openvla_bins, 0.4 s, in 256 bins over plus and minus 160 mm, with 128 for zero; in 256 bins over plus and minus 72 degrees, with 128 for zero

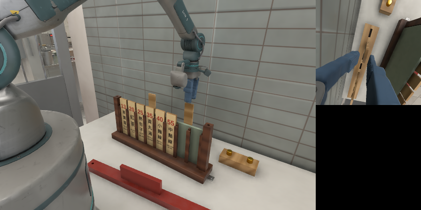R 140 -26 835, 0 92 40, -60 32 -73, 25. Base. Camera 534, 0 -92 -40

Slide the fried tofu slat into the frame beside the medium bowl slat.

130 148 140 129 127 127 70 128 128 128
